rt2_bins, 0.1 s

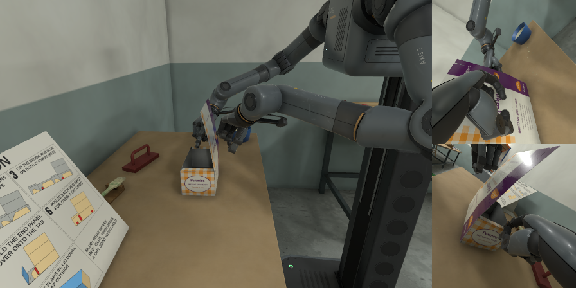R 544 -78 71, 12 31 -94, 33 88 33, 0, tips 35 77 95, 30 111 121, 6 41 65, -13 37 59. L 430 108 139, 36 0 -93, -36 92 -14, 10, tips 18 -27 108, 26 -65 109, 6 -44 75, -13 -41 67. Base. Camera 358 841 440, 13 -92 -37, -99 -14 -1

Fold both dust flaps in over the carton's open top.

0 128 128 128 128 128 128 255 128 128 128 128 128 128 128 128 128 128 128 128 134 128 129 128 128 128 226 128 128 128 128 128 128 128 128 128 128 128 128 128 128 128
